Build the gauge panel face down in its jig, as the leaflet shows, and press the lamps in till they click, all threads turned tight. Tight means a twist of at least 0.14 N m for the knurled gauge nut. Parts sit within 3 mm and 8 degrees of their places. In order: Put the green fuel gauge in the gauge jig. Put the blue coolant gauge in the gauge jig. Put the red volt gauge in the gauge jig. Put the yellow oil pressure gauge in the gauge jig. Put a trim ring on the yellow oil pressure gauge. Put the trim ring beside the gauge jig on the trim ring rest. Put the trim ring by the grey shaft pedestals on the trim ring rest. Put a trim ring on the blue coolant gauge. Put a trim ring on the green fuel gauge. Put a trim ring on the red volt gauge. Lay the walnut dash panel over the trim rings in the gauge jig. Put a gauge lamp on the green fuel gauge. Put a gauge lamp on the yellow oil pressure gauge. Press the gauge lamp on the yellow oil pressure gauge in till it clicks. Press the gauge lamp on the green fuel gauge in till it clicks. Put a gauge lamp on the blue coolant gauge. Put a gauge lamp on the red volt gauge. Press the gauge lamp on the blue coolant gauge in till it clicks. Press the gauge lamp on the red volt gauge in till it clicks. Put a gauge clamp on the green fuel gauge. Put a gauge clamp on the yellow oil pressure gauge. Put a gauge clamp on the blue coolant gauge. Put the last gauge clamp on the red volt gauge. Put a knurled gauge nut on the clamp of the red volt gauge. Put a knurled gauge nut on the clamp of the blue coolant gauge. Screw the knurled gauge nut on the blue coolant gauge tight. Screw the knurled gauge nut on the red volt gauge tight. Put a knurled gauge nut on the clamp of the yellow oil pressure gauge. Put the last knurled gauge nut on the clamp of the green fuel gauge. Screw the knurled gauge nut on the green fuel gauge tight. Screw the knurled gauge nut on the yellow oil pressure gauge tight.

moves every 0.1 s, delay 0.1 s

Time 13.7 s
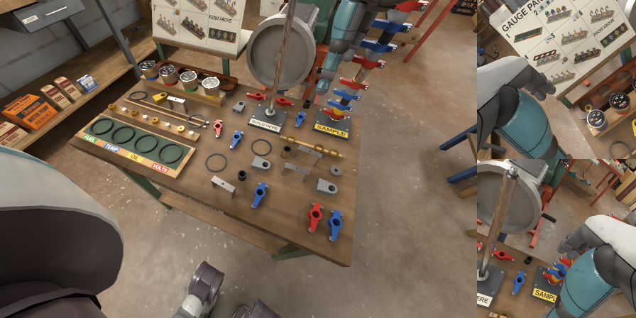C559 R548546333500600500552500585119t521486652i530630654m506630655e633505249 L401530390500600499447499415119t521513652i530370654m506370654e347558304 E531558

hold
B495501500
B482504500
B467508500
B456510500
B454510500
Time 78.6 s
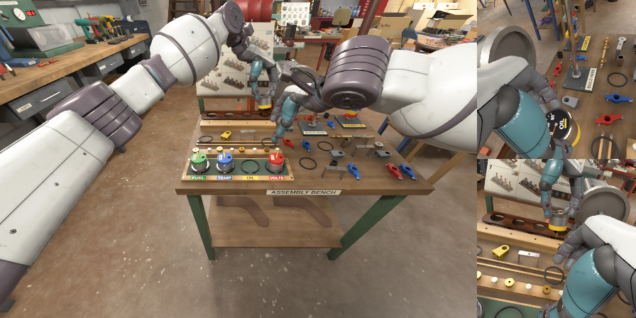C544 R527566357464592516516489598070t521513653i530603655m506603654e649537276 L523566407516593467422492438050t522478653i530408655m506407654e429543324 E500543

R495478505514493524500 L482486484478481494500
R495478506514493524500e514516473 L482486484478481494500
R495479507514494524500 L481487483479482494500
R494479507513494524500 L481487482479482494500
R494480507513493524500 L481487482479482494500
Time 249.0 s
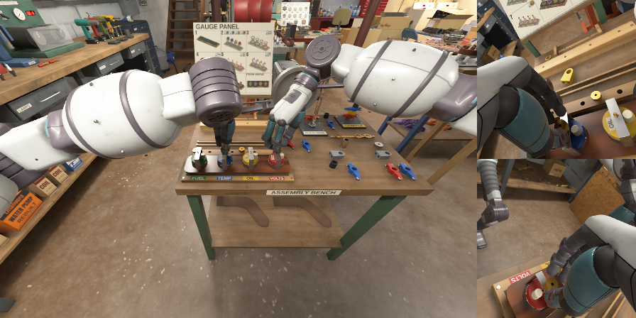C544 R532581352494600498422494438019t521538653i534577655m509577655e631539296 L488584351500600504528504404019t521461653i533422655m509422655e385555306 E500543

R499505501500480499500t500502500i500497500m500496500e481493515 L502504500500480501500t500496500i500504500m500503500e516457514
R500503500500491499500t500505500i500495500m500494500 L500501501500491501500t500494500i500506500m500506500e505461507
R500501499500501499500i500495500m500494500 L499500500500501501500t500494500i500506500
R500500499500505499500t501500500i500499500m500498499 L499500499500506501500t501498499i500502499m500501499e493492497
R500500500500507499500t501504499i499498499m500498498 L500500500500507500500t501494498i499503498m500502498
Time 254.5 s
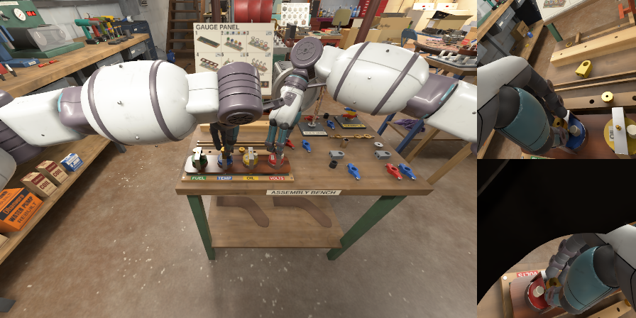C544 R531583353496600496437495422014t521539654i534573655m509574655e624540301 L489586351497600503548504412014t522459654i534425655m509425655e390541311 E500543

R501500499500520500500i499497499 L500500500500520500500t500492497i499506498m500506498
R500500499500539500500t502509498i499495498m500495498e534499472 L499500500500539500500t500493497i499505498m500504498e457497473
R501500498500551500500t502510497 L498500500500551500500
R501500498500551501500e542493459 L498500500500552500500t501491498
R501500498500548502500 L499500500499549499500t501490498i499505499m500504499e459502466
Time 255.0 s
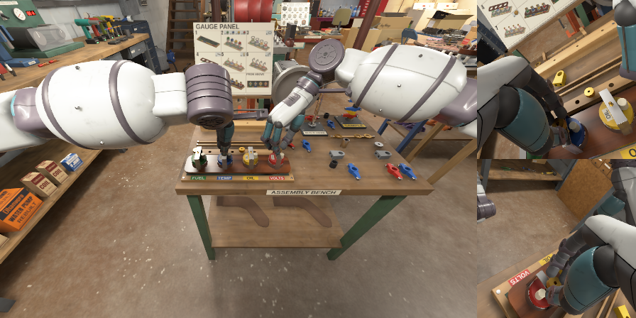C544 R532583353496600498404496471012t521542653i534574654m509574654e640539287 L488586351499600504490504401012t521458653i533426654m509426654e371539298 E500543

R500500499501544502500t501509498 L499500501499544498500
R500499498501540502500 L499500501499540498500m500505498
R499500498501537501500 L499501500499537499500e487501487
R499500499500535501500 L500501501499536499500
R499500499500534501500 L500501501499535499500
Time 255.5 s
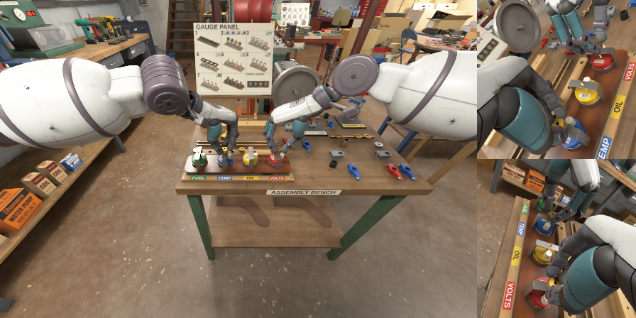C544 R532583352496600502410495544012t521542653i534573654m509574654e651533274 L488585351502600503425503434012t521458653i533426655m509426654e361539289 E500543

R499500499501534501500e503502495 L500502501499534499500
R499500499501534500500e498511502 L500501500499534499500
R499500499501536500500 L501501501499536500500e519533514
R498500499500539499500 L501501501499539500500e531552520
R498500500500541499500 L500502501499541500500e536544523
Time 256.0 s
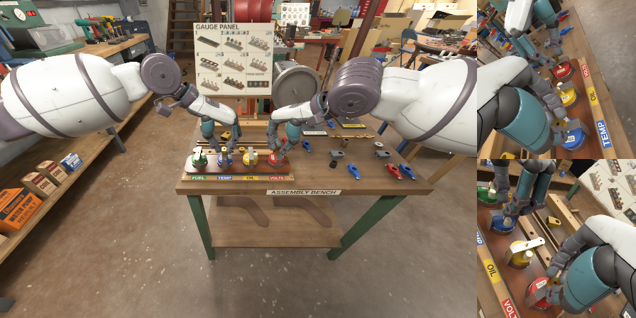C544 R531583352496600504453495588011t521542653i534573654m509574654e649535276 L488585352505600500401505491011t521458653i533427655m509427654e368552294 E500543

R498501500500545499500 L500502501499545501500
R499501500500550499500t500510498i499495499 L501501500499550502500
R498500500500547499500t500505498i500497499m500498499e459499543 L502501500499547502500t501495498i500502499m500502499
R498500501500538498500t500499500i500499500m500499500 L502502501499538501500t500501500i500500501m500501500
R499500500500527498500i500501500m500501500 L501501500499527502500i500499500m500499500
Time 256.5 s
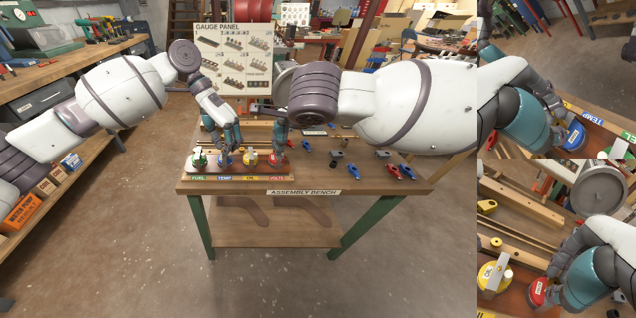C544 R531583352499600505525496597011t521542653i534573655m509574654e637535290 L488585352505600496420506560012t521459653i533427654m509427654e385558305 E500543

R499500500500519498500t501500500e480495518 L501501499500519502500i500499500m500498500
R499500500500511498500t501500500i500502500m500501500 L501500499500511502500t500499499i500498499
R499500500500505498500t501499500i500502500m500501500e494492506 Lt500500499i500498500m500498500
Rt500498500m500502500 L500501500500501502500t499501499i500497500m500497500
Lt499501500m500498500
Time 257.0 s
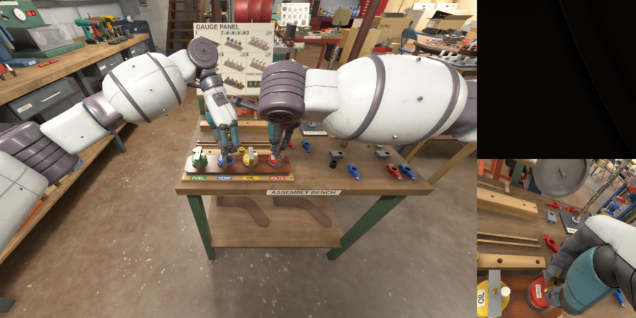C544 R531583352502600505553495585015t521540653i534575655m509576655e628533299 L489585352504600494442507581017t522462653i533425654m509425654e394557311 E500543

Rt500499500
R501498500500488500500i500501500 L499498500500487500500e486497493
R501493500500465501500 L499493499500465500500t500499500
R502490498500450501500e548498455 L498491498500450500500e451498471
R503493497501447501500e547501452 L499493497501448499500t500499500e451498468
